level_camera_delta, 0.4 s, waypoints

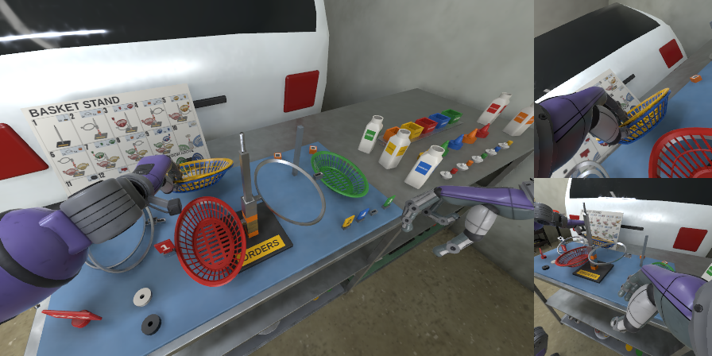R 282 325 190, -42 87 -26, -52 0 85, 40, tips 15 19 125, 24 74 126, 6 74 126, -10 40 66. L -226 354 352, -2 90 44, 13 44 -89, 1, tips 16 -41 123, 24 -58 125, 6 -57 125, -10 -43 56. Base. Head -11 44. Camera 1273, 0 69 72, 100 0 0

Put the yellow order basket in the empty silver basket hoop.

R500500500500500500501t500500500i500501500r500500500 L501471499534498504499t499484493i498510496m500510495r500500500 B500500500
